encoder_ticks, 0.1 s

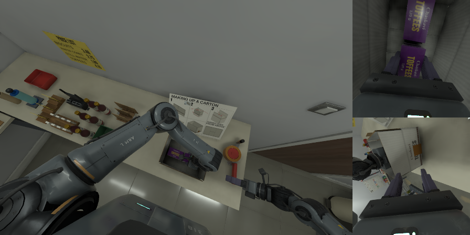R joints 59 89 -111 118 -25 24 -70, 235 -280 195, 0 76 -65, -1 -65 -76, 50. L joints 71 -18 -126 82 -72 -11 103, 266 -50 90, 1 23 -97, 100 -2 0, 54. Torso joints 614. Base. Camera 212 19 901, 34 12 -93, 34 -94 0
2716,3059,785,3395,1758,2321,1252,50,2859,1842,619,2977,1233,1925,3224,54,614,0,0,2048

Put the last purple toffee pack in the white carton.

2716,3058,785,3394,1759,2321,1252,50,2820,1848,622,2938,1233,1896,3191,51,614,0,0,2048
